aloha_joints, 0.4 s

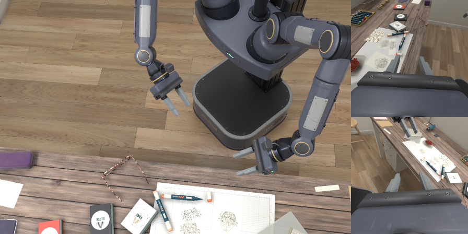R joints -15 56 7 87 54 37 44, 501 160 181, 0 85 -53, 94 19 29, 52. L joints 57 29 8 100 61 47 44, 478 442 159, 72 -42 -55, -53 -85 -6, 52. Torso joints 508. Camera 798 672 1342, -20 -39 -90, -79 61 -8
[0.998, 0.509, 0.139, 1.745, 1.063, 0.817, 0.766, 0.47, -0.268, 0.974, 0.127, 1.519, 0.947, 0.651, 0.765, 0.47, 0.508]

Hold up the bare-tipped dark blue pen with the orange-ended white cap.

[0.724, 0.702, 0.030, 1.408, 0.811, 0.797, 1.120, 0.33, -0.461, 1.098, 0.082, 1.373, 0.920, 0.468, 0.837, 0.33, 0.508]
